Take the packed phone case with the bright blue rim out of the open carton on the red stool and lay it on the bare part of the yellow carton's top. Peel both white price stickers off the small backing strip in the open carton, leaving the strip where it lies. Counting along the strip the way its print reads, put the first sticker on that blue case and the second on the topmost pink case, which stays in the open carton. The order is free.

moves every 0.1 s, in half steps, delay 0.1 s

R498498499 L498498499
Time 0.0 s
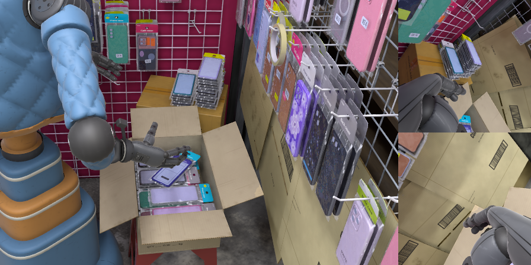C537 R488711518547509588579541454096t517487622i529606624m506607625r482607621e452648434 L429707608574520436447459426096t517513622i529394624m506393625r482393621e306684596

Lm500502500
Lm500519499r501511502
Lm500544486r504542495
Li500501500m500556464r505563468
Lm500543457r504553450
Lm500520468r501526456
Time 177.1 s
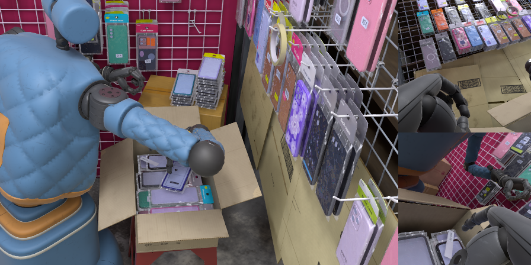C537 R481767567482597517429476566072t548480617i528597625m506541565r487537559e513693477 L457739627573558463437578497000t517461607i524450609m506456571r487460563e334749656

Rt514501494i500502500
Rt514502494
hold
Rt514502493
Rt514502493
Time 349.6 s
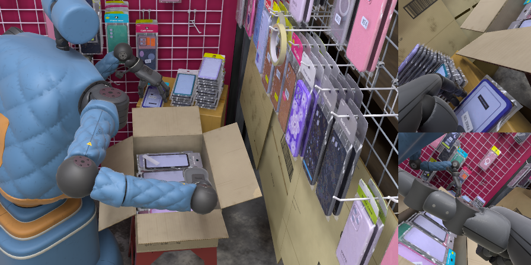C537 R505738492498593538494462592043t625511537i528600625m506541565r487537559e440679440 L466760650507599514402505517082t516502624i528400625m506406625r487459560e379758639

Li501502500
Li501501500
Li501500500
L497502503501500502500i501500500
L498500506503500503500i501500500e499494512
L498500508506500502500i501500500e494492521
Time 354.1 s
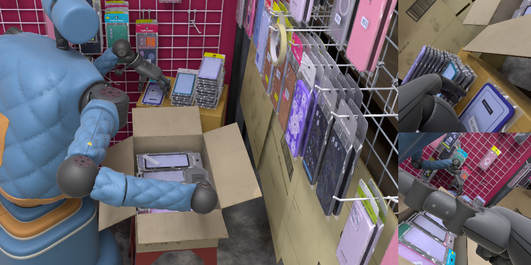C537 R505738492498593538494462592043t625511537i528600625m506541565r487537559e440679440 L467755656509596528402504519093t517508623i529398625m506399625r487460566e379756643

Le521510460
hold
hold
hold
hold
L496484491e501494513
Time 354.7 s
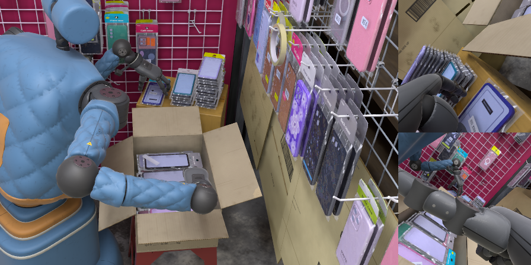C537 R505738492498593538494462592043t625511537i528600625m506541565r487537559e440679440 L466755656509596528402504519093t517508623i529398625m506399625r487460566e383758635

L497470481e502488525
L499464471498500499500e505484528
L503464466e509482527
L508464461499500498500e513478530
L514466456e514474535
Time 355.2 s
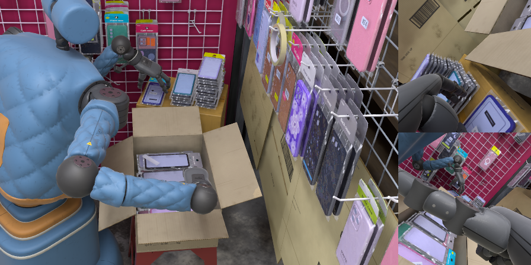C537 R505738492498593538494462592043t625511537i528600625m506541565r487537559e440679440 L467748650509596527402504518093t517508623i529398625m506399625r487460566e384755641

L512470462497502497500e515474531
L508476469e510480523
L503486482499500498500e507488514
hold
hold
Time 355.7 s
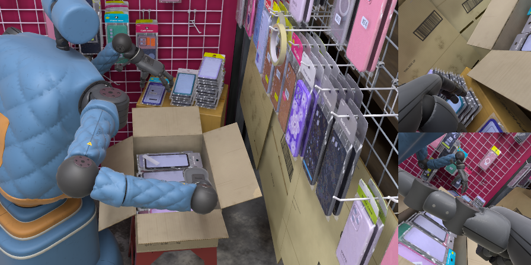C537 R505738492498593538494462592043t625511537i528600625m506541565r487537559e440679440 L470742641511596526402507519093t517508623i529398625m506399625r487460566e387749648

hold
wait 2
Le510512471
Le519524443
Le524524434
Le524520434
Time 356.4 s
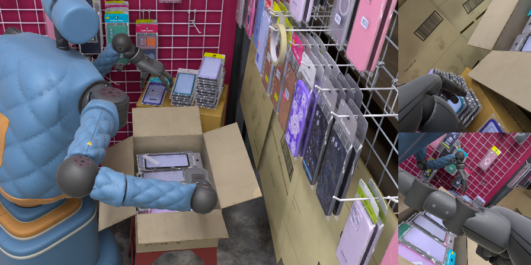C537 R505738492498593538494462592043t625511537i528600625m506541565r487537559e440679440 L470742641512596525402507519093t517508623i529398625m506399625r487460566e389752642

Le524514432
Le524510432
L498498499e519504449
Le510500478
L498498501
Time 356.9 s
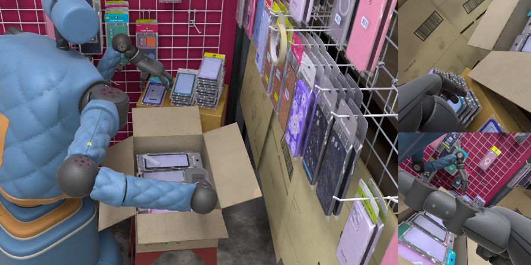C537 R505738492498593538494462592043t625511537i528600625m506541565r487537559e440679440 L470742641512596525402507519093t517508623i529398625m506399625r487460566e395755625

hold
hold
L499496498
L502490484500502494500e496502507
L504482468499504487500e488504513
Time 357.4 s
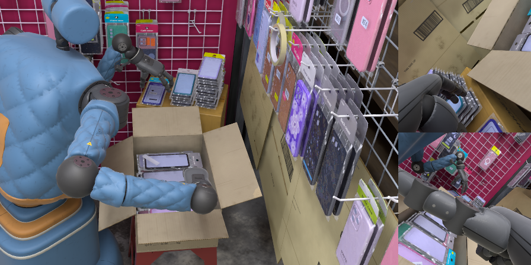C537 R505738492498593538494462592043t625511537i528600625m506541565r487537559e440679440 L470741640512596526402508519093t517508623i529398625m506399625r487460566e395755624

L507478458498504485500e484502521
L508478453496504482500e483502525
L507480456496504484500e483502525
L504486468497504489500e488498522
L500490484e493498513
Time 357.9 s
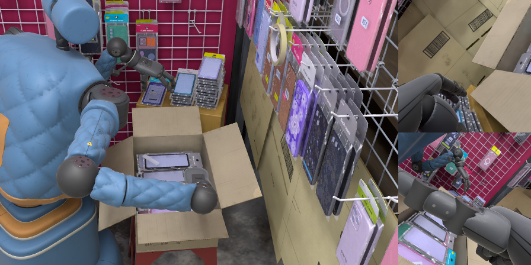C537 R505738492498593538494462592043t625511537i528600625m506541565r487537559e440679440 L473737629527594523405521522093t517508623i529398625m506399625r487460566e392756629

L499496496e497500503
L498498499501500498500e499502502
L498498499
hold
hold
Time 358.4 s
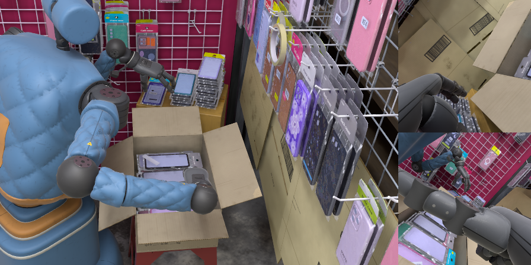C537 R505738492498593538494462592043t625511537i528600625m506541565r487537559e440680440 L473736628529593523406523523093t517508623i529398625m506399625r487460566e391756631

hold
hold
hold
hold
hold
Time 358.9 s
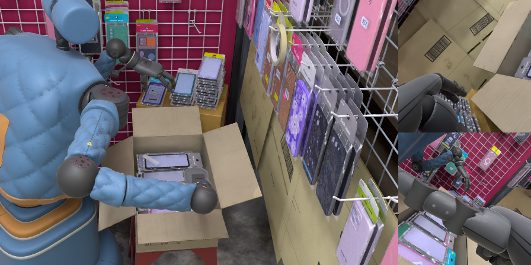C537 R505738492498593538494462592043t625511537i528600625m506541565r487537559e440679440 L473736628529593523406523523093t517508623i529398625m506399625r487460566e391756631

hold
hold
hold
hold
hold
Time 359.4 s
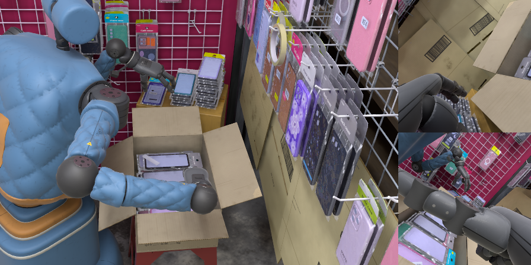C537 R505738492498593538494462592043t625511537i528600625m506541565r487537559e440679440 L473736628528593523406523523093t517508623i529398625m506399625r487460566e391756631

done
